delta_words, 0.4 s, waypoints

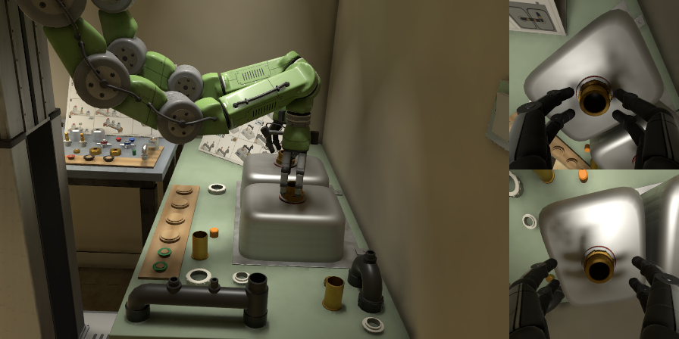R 122 457 1038, 0 100 0, 16 0 99, 110, tips 18 -62 147, 18 64 147, -18 63 147, -18 -64 147. L 121 467 1286, 1 100 0, 81 -1 -58, 58, tips 18 37 146, 18 -37 146, -18 -37 146, -18 37 146. Base. Camera 637, 2 38 92, 100 -5 0

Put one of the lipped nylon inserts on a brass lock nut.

R left 25 up 11 near 39 ccw 6 close 23t500508500i500483500m500484500r500517500 L left 56 up 23 away 51 ccw 5 open 1t500500500i500500500m500499500r500500500 B500500500
